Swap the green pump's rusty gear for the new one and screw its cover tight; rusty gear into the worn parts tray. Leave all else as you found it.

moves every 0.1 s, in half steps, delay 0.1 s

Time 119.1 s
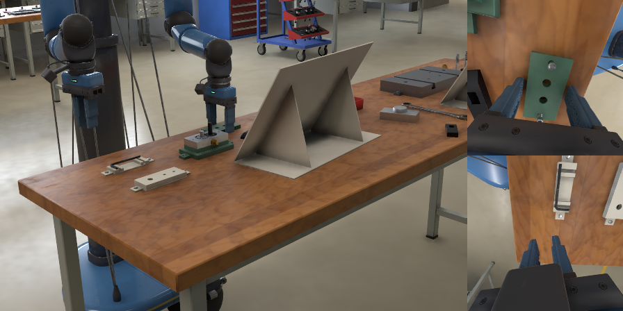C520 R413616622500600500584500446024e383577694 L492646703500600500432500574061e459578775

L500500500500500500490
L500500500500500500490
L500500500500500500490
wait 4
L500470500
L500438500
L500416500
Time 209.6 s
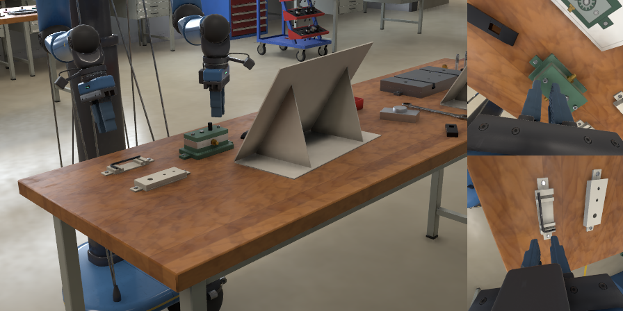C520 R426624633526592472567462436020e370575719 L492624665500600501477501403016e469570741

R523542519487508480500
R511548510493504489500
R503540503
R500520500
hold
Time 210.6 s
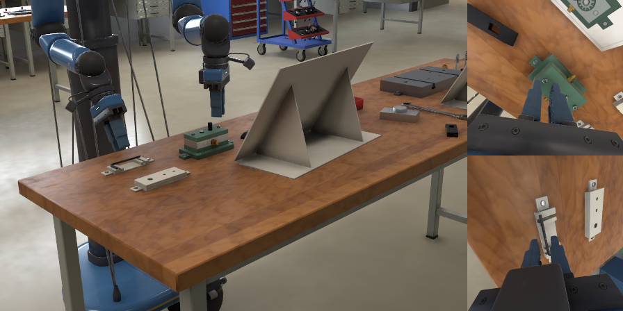C520 R432638635534586463559450437020e367575721 L492624665500600500477500403016e469570741

R510520491500498500500
R506514492
R505512495
R505512495
R505512495
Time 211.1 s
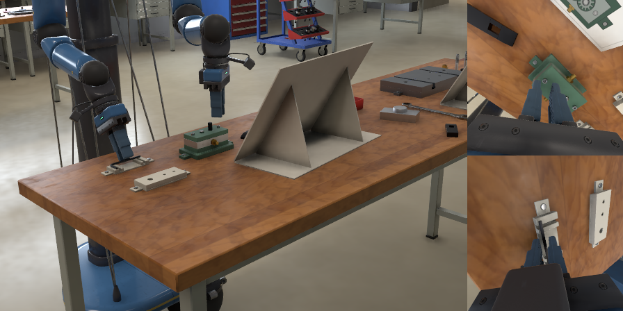C520 R434642633535586463559450437014e368575719 L492624665500600501477501403016e469570741

hold
hold
R500500500500500500486
hold
hold
hold
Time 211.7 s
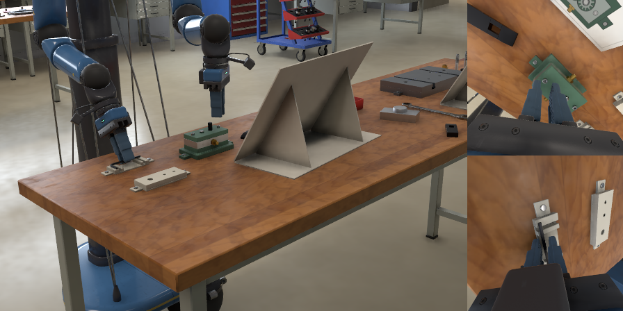C520 R434644632535586463559450437014e369576718 L492624665500600501477501403016e469570741

hold
hold
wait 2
R500480502 L508482517
R500458500 L517468537
R500436500 L529476563
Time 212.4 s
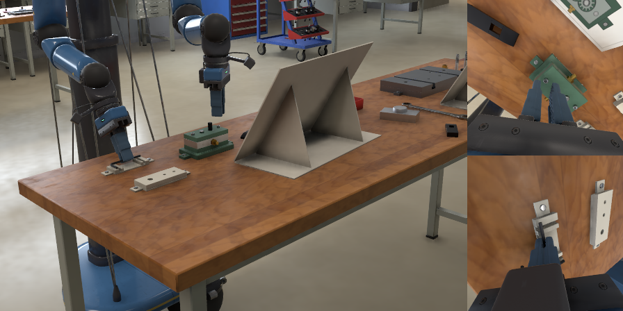C520 R434642632535586463559449437004e369576718 L492622666500600501477500403016e469570742

R500420502 L540490583
R507414503 L544494592
R515418505503504497500 L545494594
R535442510520522481500 L544496592
R557468515541540464500 L546496590
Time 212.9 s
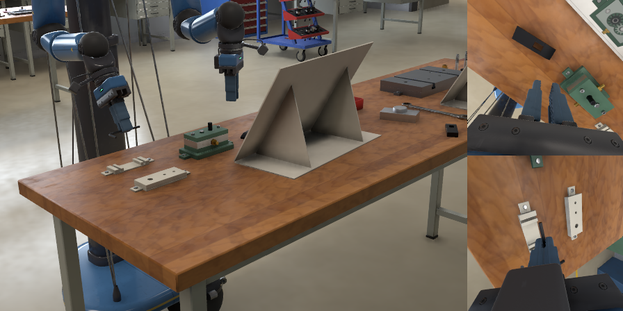C520 R437620633536586465555450434004e369576718 L504618690500600500477500403016e467576761

R572486520552548457500 L546496590
R582494524558550458500 L546496590
R584498528561550461500 L546496592
R584496528564550465500 L544496590
R582494526569548470500 L537496580
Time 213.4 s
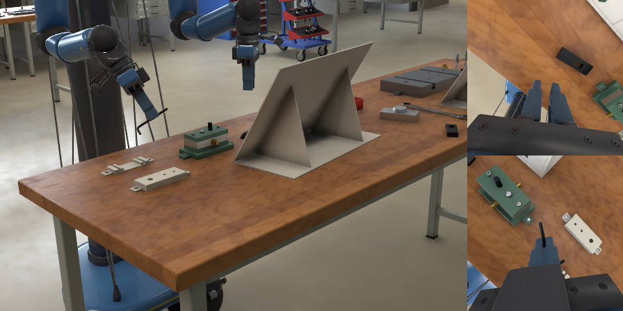C520 R455617639554583485507478403004e374577710 L515617713500600500477500403016e463577771

R582494526572546473500 L529496563
R582496526575544476500 L518498535
R582496524576540480500
R582494524579538486500
R580492525582536491500
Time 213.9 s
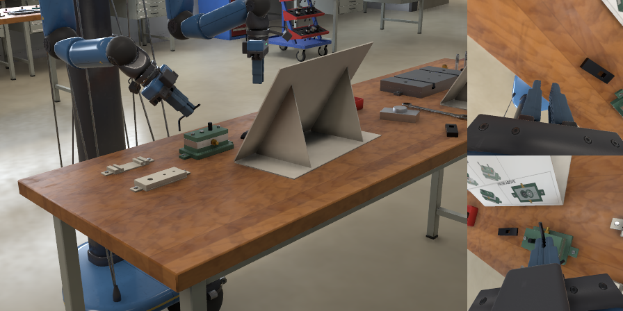C520 R478616647571570511467546418004e382578699 L521616727500600500477500403016e461578775

R578492525583532495500
R573498524577528496500
R549518515551518498500
R522536507525508500500
R507530503
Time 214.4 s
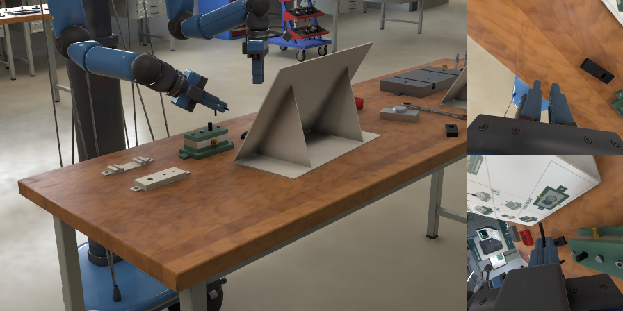C520 R497617653579551533454586478004e394576688 L521616726500600501477501403016e461578774

R500510500502502500500
hold
hold
hold
hold
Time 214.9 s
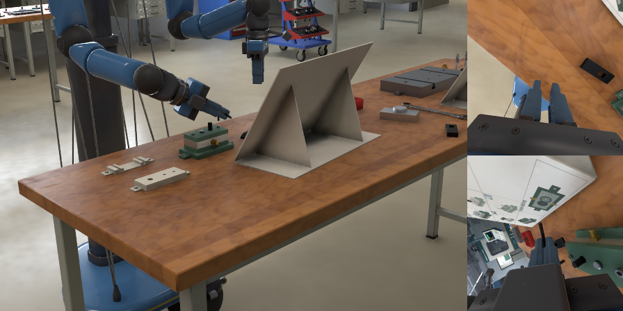C520 R498620653580550534454587481004e394576688 L521616726500600501477501403016e461578774

hold
R500500500 L500500500
hold
L500500502
hold
L500500500
R500504500
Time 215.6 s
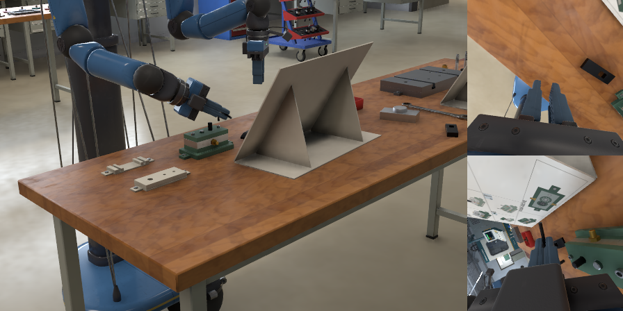C520 R498620653580550534454587481004e395576688 L521616727500600501477501403016e461578774

R498514500
R499514502
R498506500
R498502500
hold
